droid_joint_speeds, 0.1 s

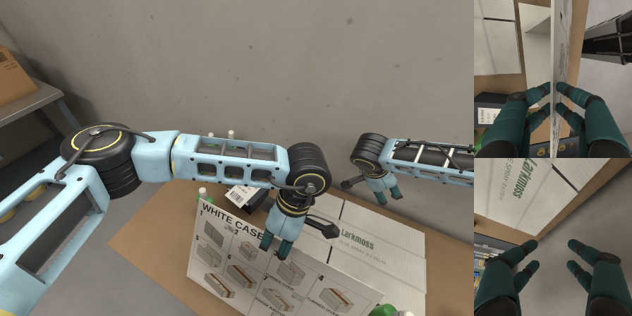R joints 95 58 -123 99 59 -83 42, 481 -429 203, 8 -57 -82, 99 14 0, 43, tips 19 -30 131, 19 30 131, -19 30 131, -19 -30 132. L joints 82 -2 -93 93 -87 92 -113, 301 -89 259, -18 10 -98, -86 47 20, 0, tips 19 11 130, 19 -4 130, -19 -5 130, -19 11 130. Torso joints 904. Base. Head 0 49. Camera 133 -3 741, 66 0 -75, 0 -100 0

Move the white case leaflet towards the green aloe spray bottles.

[0.00, 0.00, 0.00, -0.01, 0.00, 0.01, -0.01, 0.61, 0.000, 0.000, 0.000, 0.000, 0.000, 0.000, 0.000, 0.000, 0.000, 0.000, 0.000, 0.000, 0.05, 0.24, 0.07, 0.77, 0.08, 0.02, 0.54, 1.00, 0.000, -0.022, -0.007, 0.000, 0.032, -0.028, 0.000, 0.033, -0.028, 0.000, -0.028, -0.018, 0.000, 0.000, 0.000, 0.00, 0.00, 0.00]
